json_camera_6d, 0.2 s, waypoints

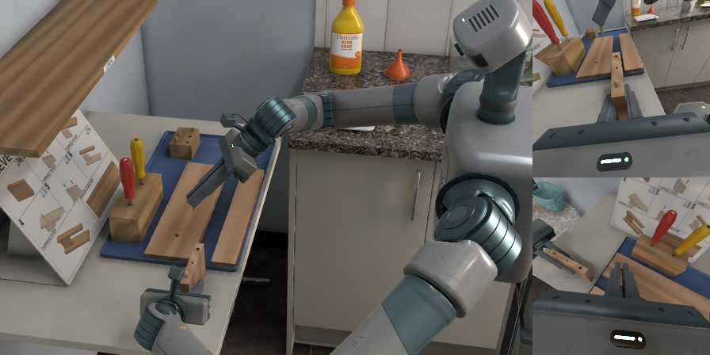R -159 46 1692, -69 67 27, -21 -55 81, 6. L -154 228 1627, 15 -15 98, 99 9 -14, 18. Base. Camera 1136, 0 -83 -56
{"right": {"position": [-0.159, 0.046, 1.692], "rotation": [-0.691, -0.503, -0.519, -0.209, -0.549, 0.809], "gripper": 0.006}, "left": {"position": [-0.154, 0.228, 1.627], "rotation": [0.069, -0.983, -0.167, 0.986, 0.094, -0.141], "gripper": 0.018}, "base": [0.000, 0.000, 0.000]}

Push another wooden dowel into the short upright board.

{"right": {"position": [-0.152, 0.083, 1.636], "rotation": [-0.684, -0.492, -0.539, -0.242, -0.544, 0.804], "gripper": 0.000}, "left": {"position": [-0.153, 0.231, 1.629], "rotation": [0.066, -0.982, -0.175, 0.985, 0.092, -0.143], "gripper": 0.000}, "base": [0.000, 0.000, 0.000]}
